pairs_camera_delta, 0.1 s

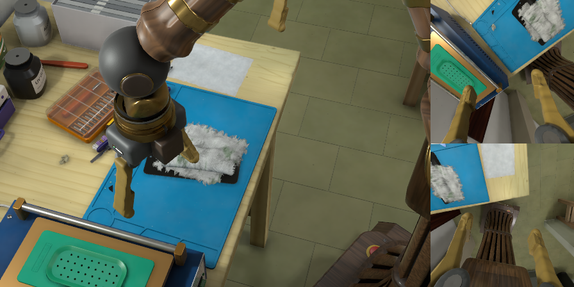R 137 -225 966, 3 61 79, 69 -58 43, 100. L -75 45 771, 3 61 79, 70 -58 42, 100. Camera 1584, -3 -62 -79

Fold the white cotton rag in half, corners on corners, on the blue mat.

R: position x=+1 y=+0 z=+1 | L: position x=+1 y=+0 z=+1 grip=-15
